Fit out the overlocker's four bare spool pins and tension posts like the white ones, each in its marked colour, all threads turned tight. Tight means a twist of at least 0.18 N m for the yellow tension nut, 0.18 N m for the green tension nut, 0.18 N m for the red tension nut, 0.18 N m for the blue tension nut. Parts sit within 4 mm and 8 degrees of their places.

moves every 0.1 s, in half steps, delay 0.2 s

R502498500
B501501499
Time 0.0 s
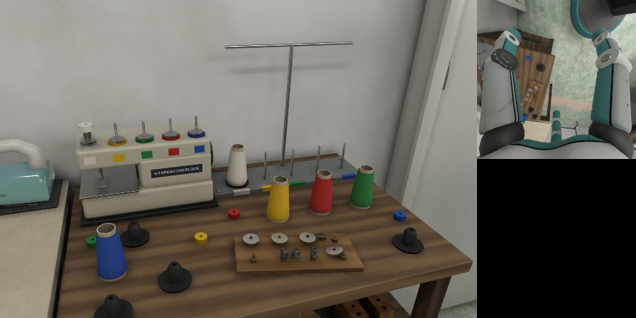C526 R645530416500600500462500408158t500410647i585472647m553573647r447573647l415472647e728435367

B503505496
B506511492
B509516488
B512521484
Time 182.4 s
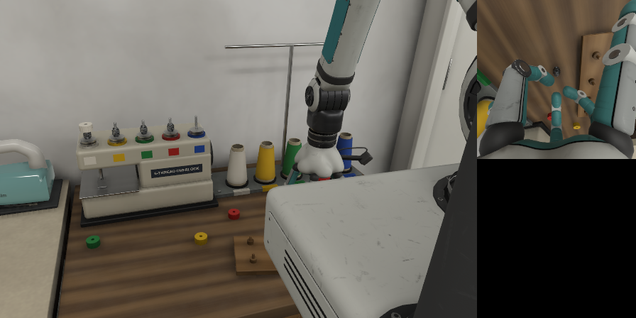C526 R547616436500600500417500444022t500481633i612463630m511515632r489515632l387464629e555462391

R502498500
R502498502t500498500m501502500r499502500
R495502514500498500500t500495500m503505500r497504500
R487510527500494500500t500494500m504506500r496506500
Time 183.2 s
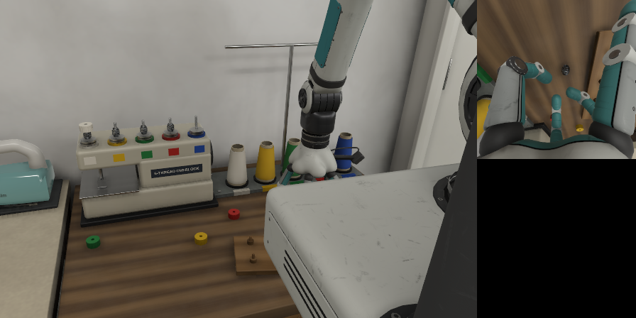C526 R544620441500600499419500441035t500474633i612463630m515521632r485521632l387464629e554466394

R502498500
hold
R502502500
R502516498
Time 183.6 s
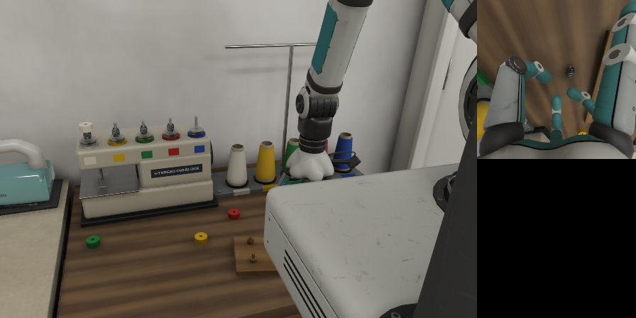C526 R543622443500600500419500441036t500474633i612463630m515521632r485521633l387464629e553469397

R502532498
R500538498
R502536498
R508520499
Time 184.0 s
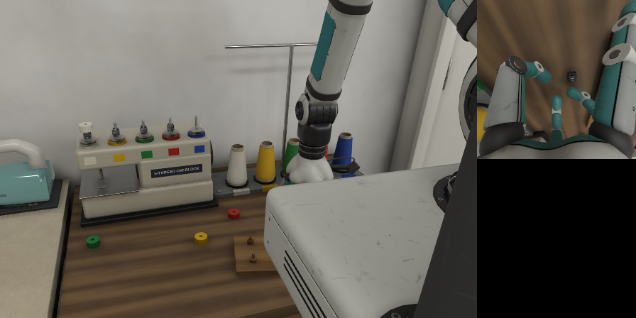C526 R544627443500600500419500441036t500474633i612463630m515521632r485521633l387464629e553472399

R516506498
R520500496
R520500496
R520500498
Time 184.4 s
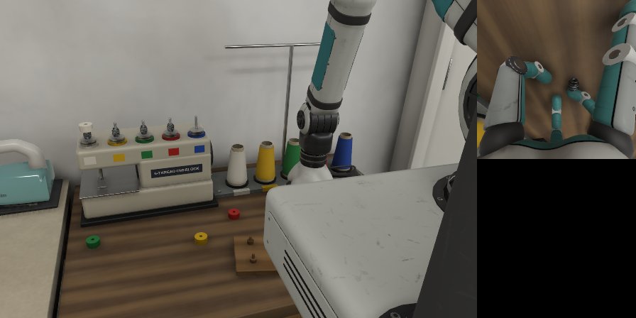C526 R545631443500600500419500441036t500474632i612463630m515521632r485521632l387464629e553475401

R518496498
R512478497r500500501
R504460498
R500452498
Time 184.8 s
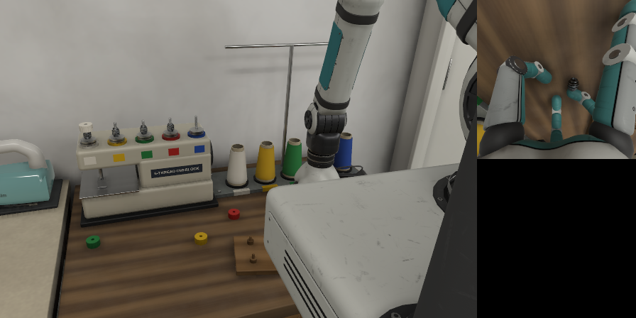C526 R549630442500600500419500441036t500474633i612463630m515521632r485521632l387464629e556475401

R498456500
R498472500
Rr500500499
R502498498
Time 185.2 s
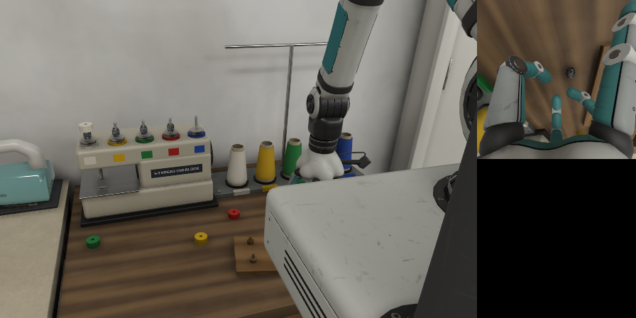C526 R549621442500600500419500441036t500474633i612463630m515521632r485521633l387464629e556469397

hold
R502494496t500502500i501500499m499499500r501498500
R505478488500506500500t500505500m497496500r503496500
R510464477500512500500t500505500
R515472469502514500500t500505500m497496500r503496500
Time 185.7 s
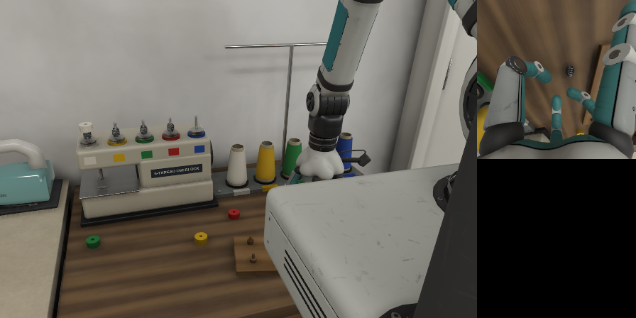C526 R549621442500600500419500441036t500474633i612463630m515521632r485521632l387464629e556467396

R515490469500512500500t500500499m500499500r500499500
R510500479t500502498i501500499m499498499r502498499l502501502
R503500492500502500500t500501500i502499498m499498500r501498500l500499500
Rt500502499m499499499r501499499l501500501
